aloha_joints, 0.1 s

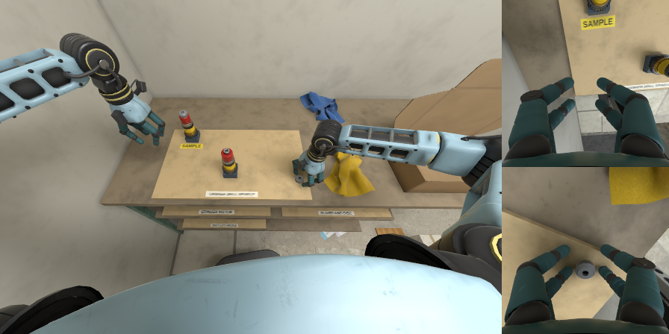R joints 73 66 -96 118 -107 74 39, 393 -255 33, 0 0 -100, -97 -26 0, 41, tips 18 -29 130, 19 29 131, -19 28 131, -19 -28 131. L joints 104 49 -102 93 -81 88 -62, 509 240 206, 0 0 -100, -26 -97 0, 31, tips 19 23 131, 19 -24 131, -19 -24 131, -19 24 131. Torso joints 682. Base. Camera 122 -10 588, 52 -8 -85, -15 -99 0
[1.819, 0.862, -1.788, 1.629, -1.412, 1.535, -1.089, 0.28, 0.019, 0.023, 0.131, 0.019, -0.024, 0.131, -0.019, -0.024, 0.131, -0.019, 0.024, 0.131, 1.267, 1.153, -1.682, 2.054, -1.871, 1.288, 0.686, 0.37, 0.018, -0.029, 0.130, 0.019, 0.029, 0.131, -0.019, 0.028, 0.131, -0.019, -0.028, 0.131, 0.682, 0.000, 0.000, 0.000]

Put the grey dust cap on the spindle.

[1.819, 0.862, -1.788, 1.629, -1.412, 1.535, -1.089, 0.28, 0.019, 0.023, 0.131, 0.019, -0.024, 0.131, -0.019, -0.024, 0.131, -0.019, 0.024, 0.131, 1.267, 1.155, -1.682, 2.057, -1.873, 1.286, 0.687, 0.34, 0.018, -0.024, 0.130, 0.019, 0.024, 0.131, -0.019, 0.023, 0.131, -0.019, -0.024, 0.131, 0.682, 0.000, 0.000, 0.000]
